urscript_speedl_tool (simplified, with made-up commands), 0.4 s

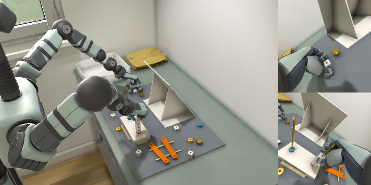R -60 743 858, -10 95 28, 94 0 35, 15, tips 13 24 104, 20 51 106, 5 52 105, -8 34 52. L -82 844 1197, 13 95 -28, -91 0 -42, 33, tips 12 -17 104, 20 -62 105, 6 -62 106, -9 -34 55. Base. Camera 1629, -4 58 81, 100 7 0

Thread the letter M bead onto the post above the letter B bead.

right: speedl(in_tool([0.000, 0.000, 0.002, 0.00, 0.00, 0.00]), a=5)
right: rq_move(211)
right: set_thumb([-0.003, -0.014, 0.003])
right: set_index([0.003, 0.012, 0.003])
right: set_middle([0.001, 0.005, 0.003])
right: set_ring([0.000, 0.003, 0.001])
left: speedl(in_tool([0.000, 0.000, 0.000, 0.00, 0.00, 0.00]), a=5)
left: rq_move(180)
left: set_thumb([0.000, -0.013, 0.000])
left: set_index([0.001, 0.012, 0.000])
left: set_middle([-0.002, 0.015, 0.000])
left: set_ring([0.000, 0.000, 0.000])
set_base([0.000, 0.000, 0.000])
